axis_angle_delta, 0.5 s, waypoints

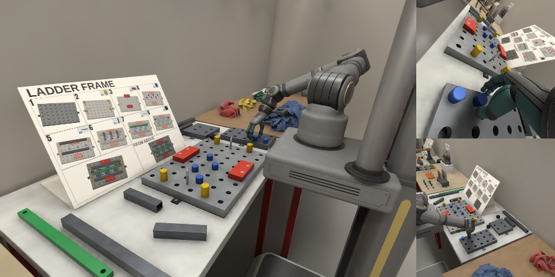R 325 -198 19, 0 0 -100, 50 87 0, 35, tips 13 15 105, 20 63 105, 5 64 106. Base. Camera 35 748 388, 46 -81 -37, -86 -51 3

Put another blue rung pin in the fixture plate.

position: 0.0 0.0 -0.3; rotation: -0.94 -0.34 -0.04 0.1; gripper: 1.3; thumb: 0.0 1.3 0.0; index: 0.0 -1.2 0.0; middle: 0.0 -1.3 0.0
base: 0.0 0.0 0.0
